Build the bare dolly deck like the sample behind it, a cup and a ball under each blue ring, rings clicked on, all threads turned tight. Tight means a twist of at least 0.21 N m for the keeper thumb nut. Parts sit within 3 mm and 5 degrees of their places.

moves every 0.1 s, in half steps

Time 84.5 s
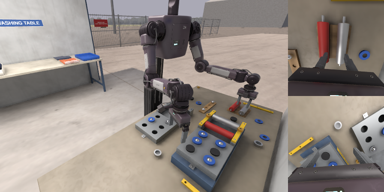C528 R539616372500600500473500596110e512582457 L688639466499600500561500421052e621578528

L546500503499494497500
L527498502
L512498503
L501498503500500500500
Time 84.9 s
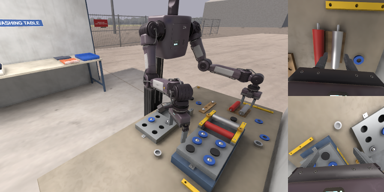C528 R539616373500600500473500596110e512582457 L695640467500600500563500423052e626576526

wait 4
L497498501
hold
hold
hold
L503510503
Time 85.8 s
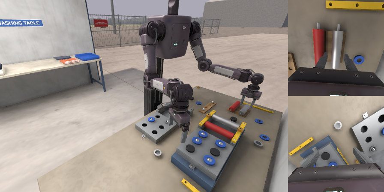C528 R539616373500600500473500596110e512582457 L695640467500600500564500423052e626576526

L507524505
L507536505500498500500
L501542503e519488495
L499534504
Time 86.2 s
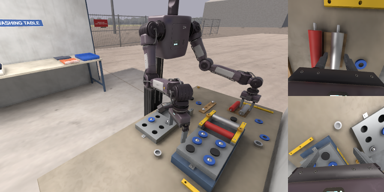C528 R539616372500600500473500596110e512582457 L696647467500600500564500423052e629574525

L499520504
L497508501
hold
hold
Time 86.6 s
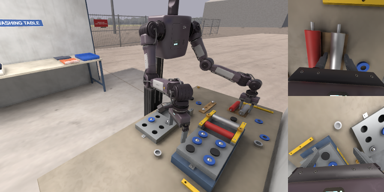C528 R539616373500600500473500596110e512582457 L696650467500600500564500423052e629574525

L499498502500500500475
hold
hold
hold
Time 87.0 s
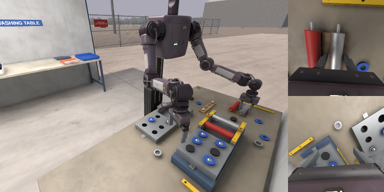C528 R539616373500600500473500596110e512582457 L696650467500600500564500423049e629574525

hold
hold
hold
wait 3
L495478502500502500500
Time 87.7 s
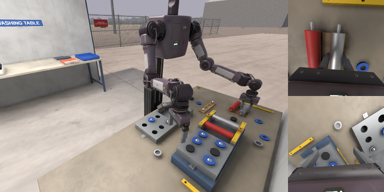C528 R539616373500600500473500596110e512582457 L696650467500600500564500423037e629574525

L486456503
L463428500500508500500
L434416504500514500500
L403430504500522500500
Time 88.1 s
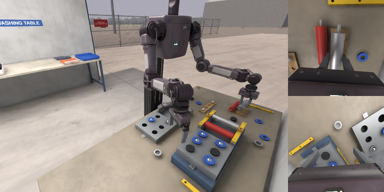C528 R539616373500600500473500596110e512582457 L691640467500600500561500421037e621579529

L380456504500528500500
L369478504500532500500
L367492503500534500500
L367500503502538501500
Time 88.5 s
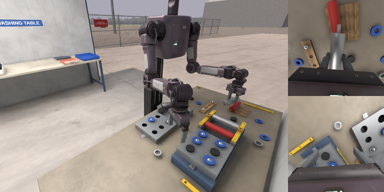C528 R538616373500600500473500596110e512582457 L661631467501600500540499408037e605585538

L367500503502540501500
L367500503499544502500
L365498504499546502500
L365498504500548500500e464500535
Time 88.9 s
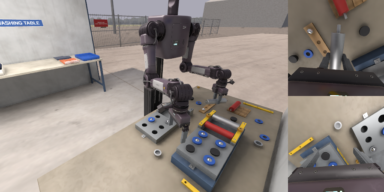C528 R539616372500600500473500596110e512582457 L633631468500600500508500400037e594586549

L367500505500550500500
L367500503499552502500
L367498503501556503500
L367498503502556501500
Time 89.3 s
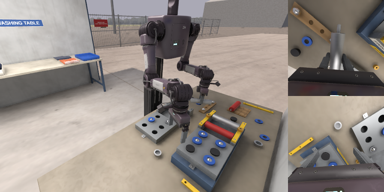C528 R538616372500600500473500596110e512582457 L604631468500600500469500405037e590586556

L369500504500554500500
L379500506499550502500
L395502505499544502500
L417512503500534500500
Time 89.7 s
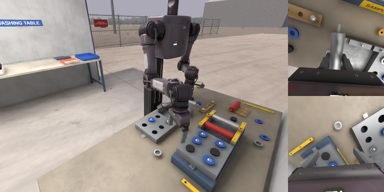C528 R538616372500600500473500596110e512582457 L578632468500600500437500422037e591586556

L438522503500526500500
L462524504499516502500
L480520503499508502500
hold
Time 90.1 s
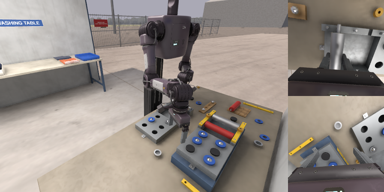C528 R538616372500600500473500596110e512582457 L568637468500600500427500431037e593586554

hold
hold
L499498502
hold
L500506504500502500500
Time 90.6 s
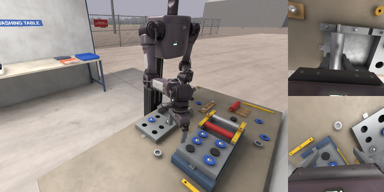C528 R538616372500600500473500596110e512582457 L568637468500600500427500432037e593586553

L501514507
L502520505
L501524503
L501524503
